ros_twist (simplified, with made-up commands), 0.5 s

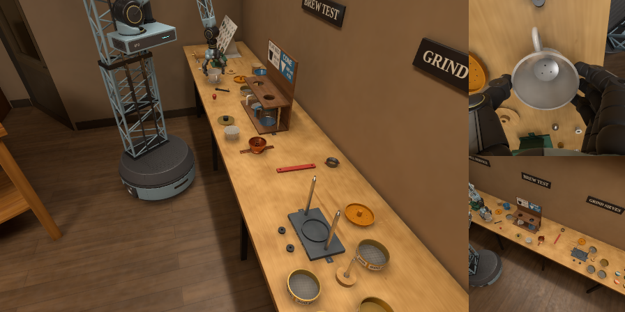R 214 503 883, 0 0 -100, -73 -68 0, 108, tips 0 -69 176, 30 52 178, 0 62 178, -30 51 179. Base. Camera 1692 -919 1738, -52 58 -63, 75 67 0

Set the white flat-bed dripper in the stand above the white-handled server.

twist: {linear: {x: 0.000, y: 0.002, z: 0.073}, angular: {x: 0.00, y: 0.00, z: 0.00}}
gripper: {position: 0.088}
thumb: {thumb_x: 0.000, thumb_y: 0.021, thumb_z: -0.001}
index: {index_x: 0.000, index_y: -0.023, index_z: 0.001}
middle: {middle_x: 0.000, middle_y: -0.017, middle_z: 0.000}
ring: {ring_x: 0.000, ring_y: -0.025, ring_z: -0.001}
cmd_vel: {linear: {x: 0.000, y: 0.000}, angular: {z: 0.000}}
